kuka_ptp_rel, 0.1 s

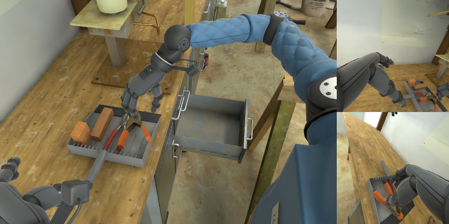R joints 73 77 -64 115 96 -53 -4, 473 -296 1081, 4 15 -99, 75 64 13, 40, tips 17 19 124, 26 75 125, 6 75 124, -15 75 121. L joints 67 18 -33 118 44 -90 79, 518 13 1260, 14 -72 -68, -99 -6 -15, 96, tips 17 13 122, 29 -106 124, 6 -107 125, -18 -107 121. Torso joints 402. Camera 280 135 1616, 18 -63 -76, -97 -23 -4

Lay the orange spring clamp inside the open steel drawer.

R: PTP_REL {A1 0.09, A2 -1.45, A3 -0.44, A4 -1.23, A5 -0.57, A6 -1.87, A7 0.47}
R: GRIP(35.9)
R: SET_thumb({thumb_x 0.8, thumb_y 4.0, thumb_z -0.3})
R: SET_index({index_x 0.0, index_y -2.9, index_z -1.0})
R: SET_ring({ring_x 0.3, ring_y -1.8, ring_z 0.0})
